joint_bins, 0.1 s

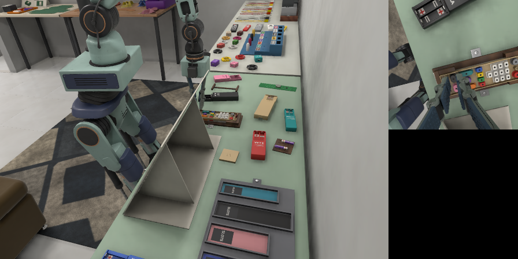R joints -2 32 -2 138 8 10 -87, 347 4 62, 0 1 -100, 99 -17 0, 15. Torso joints 417. Base. Camera 472 -951 588, -13 82 -56, 99 11 -6

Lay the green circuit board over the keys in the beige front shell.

120 127 124 124 131 132 137 27 128 128 128 128
